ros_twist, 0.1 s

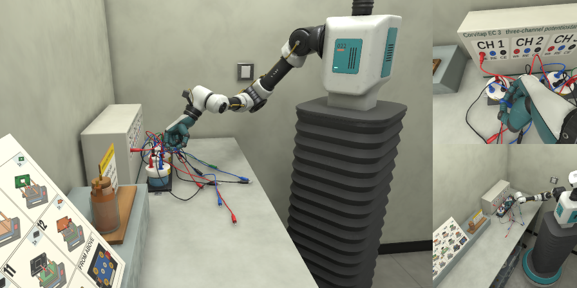R 465 -414 124, 39 45 -80, 47 -85 -25, 0, tips 19 36 107, 18 56 109, 7 45 62, -10 43 56, -22 42 51. Base. Camera 1129 409 512, -69 -65 -33, -68 73 0

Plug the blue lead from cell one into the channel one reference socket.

twist: {linear: {x: 0.057, y: -0.003, z: 0.061}, angular: {x: 0.60, y: 0.06, z: -0.95}}
gripper: {position: 0.000}
thumb: {thumb_x: -0.005, thumb_y: -0.030, thumb_z: 0.020}
index: {index_x: -0.004, index_y: 0.025, index_z: 0.021}
middle: {middle_x: 0.000, middle_y: 0.000, middle_z: 0.000}
ring: {ring_x: 0.000, ring_y: 0.000, ring_z: 0.000}
little: {little_x: 0.000, little_y: 0.000, little_z: 0.000}
cmd_vel: {linear: {x: 0.000, y: 0.000}, angular: {z: 0.00}}
